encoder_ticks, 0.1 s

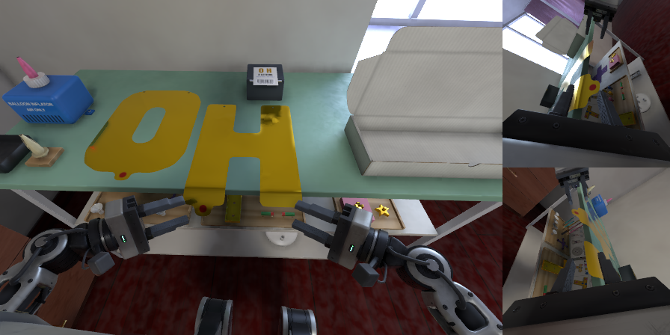R joints -22 34 -13 124 -84 37 -147, 325 -73 4, 44 88 -18, 34 2 94, 43. L joints -37 30 12 122 -69 50 -159, 309 178 5, 53 -83 -17, -34 -2 -94, 44. Torso joints 317. Base. Camera 116 8 405, 63 7 -77, 10 -99 0
1800,2435,1895,3455,1087,2472,380,43,1627,2390,2179,3441,1261,2618,240,44,317,0,0,2048

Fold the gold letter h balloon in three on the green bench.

1801,2435,1893,3455,1084,2472,383,43,1631,2393,2178,3437,1261,2620,241,44,317,0,0,2048
